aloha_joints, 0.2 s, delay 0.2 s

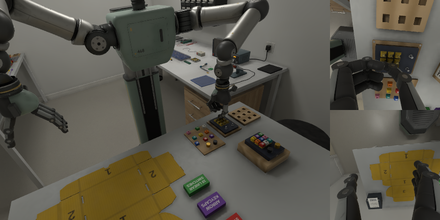R joints -7 126 -1 105 -71 32 22, 421 -525 263, 0 0 -100, 0 100 0, 126, tips 0 -75 145, 23 74 147, 0 74 147, -23 74 147. L joints 101 39 -116 117 -68 -2 -13, 453 181 50, 1 0 -100, 100 1 1, 0, tips 0 0 145, 23 -11 108, 0 -11 108, -23 -11 108. Torso joints 709. Base. Camera 998 -339 603, -76 33 -56, 46 88 -10
[1.757, 0.674, -2.028, 2.038, -1.195, -0.030, -0.229, 0.00, 0.000, 0.000, 0.145, 0.023, -0.011, 0.108, 0.000, -0.011, 0.108, -0.023, -0.011, 0.108, -0.125, 2.204, -0.010, 1.825, -1.235, 0.564, 0.390, 1.00, 0.000, -0.075, 0.145, 0.023, 0.074, 0.147, 0.000, 0.074, 0.147, -0.023, 0.074, 0.147, 0.709, 0.000, 0.000, 0.000]

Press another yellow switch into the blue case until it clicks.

[1.758, 0.673, -2.029, 2.035, -1.194, -0.026, -0.231, 0.00, 0.000, 0.001, 0.146, 0.023, -0.011, 0.109, 0.000, -0.011, 0.108, -0.023, -0.011, 0.109, -0.125, 2.203, -0.010, 1.825, -1.235, 0.562, 0.390, 1.00, 0.000, -0.075, 0.145, 0.023, 0.074, 0.147, 0.000, 0.074, 0.147, -0.023, 0.074, 0.147, 0.710, 0.000, 0.000, 0.000]
